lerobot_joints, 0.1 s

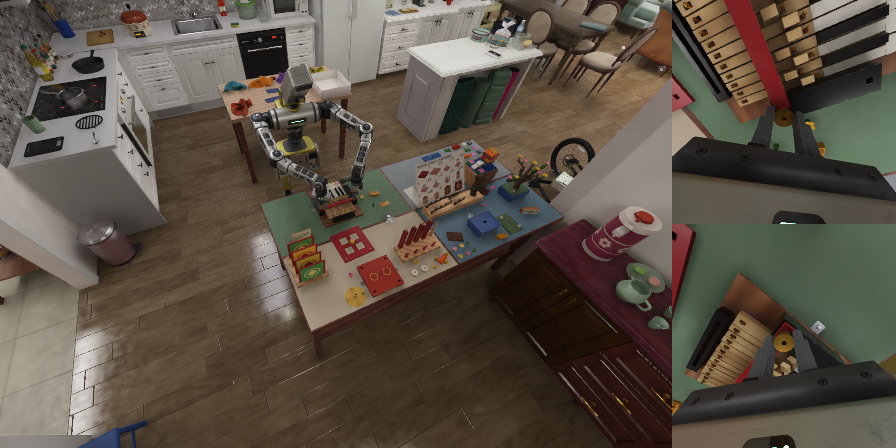R joints 80 -2 -96 44 87 -78 81, 548 1 84, 0 0 -100, -56 -83 0, 26. L joints 84 36 -102 73 89 -74 -82, 533 229 86, 0 1 -100, -87 50 0, 26. Torso joints 454. Base. Camera 1614 -348 1407, -55 23 -80, 36 93 3
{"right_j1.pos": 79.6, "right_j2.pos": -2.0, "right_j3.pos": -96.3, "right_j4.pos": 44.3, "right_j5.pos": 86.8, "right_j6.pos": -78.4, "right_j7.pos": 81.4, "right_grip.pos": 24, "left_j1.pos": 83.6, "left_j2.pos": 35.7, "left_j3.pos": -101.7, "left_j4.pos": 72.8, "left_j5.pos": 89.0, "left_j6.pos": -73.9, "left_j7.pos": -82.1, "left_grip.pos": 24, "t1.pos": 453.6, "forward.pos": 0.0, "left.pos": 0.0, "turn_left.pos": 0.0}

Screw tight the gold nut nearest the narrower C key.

{"right_j1.pos": 79.8, "right_j2.pos": -2.0, "right_j3.pos": -97.1, "right_j4.pos": 44.3, "right_j5.pos": 87.6, "right_j6.pos": -78.0, "right_j7.pos": 97.7, "right_grip.pos": 0, "left_j1.pos": 83.5, "left_j2.pos": 35.9, "left_j3.pos": -101.6, "left_j4.pos": 73.2, "left_j5.pos": 88.8, "left_j6.pos": -73.8, "left_j7.pos": -98.1, "left_grip.pos": 0, "t1.pos": 454.1, "forward.pos": 0.1, "left.pos": 0.0, "turn_left.pos": 0.0}
